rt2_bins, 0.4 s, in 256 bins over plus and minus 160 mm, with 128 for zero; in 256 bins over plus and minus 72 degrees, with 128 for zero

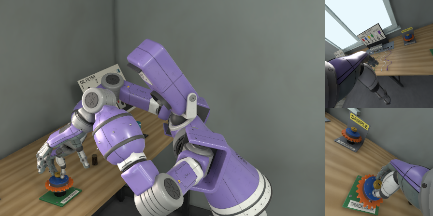R 577 -119 101, 0 0 -100, 76 -65 0, 30, tips 15 24 125, 23 69 125, 6 69 125, -10 41 61. L 464 309 377, 0 0 -100, -100 0 0, 96, tips 15 12 123, 21 -106 124, 4 -106 125, -13 -107 122. Base. Camera 267 1314 933, -7 -93 -36, -100 7 1

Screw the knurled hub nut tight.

0 128 129 128 128 128 210 175 128 128 128 128 128 128 128 128 128 128 128 129 128 128 128 128 128 128 0 128 128 128 128 128 128 128 128 128 128 128 128 128 128 128
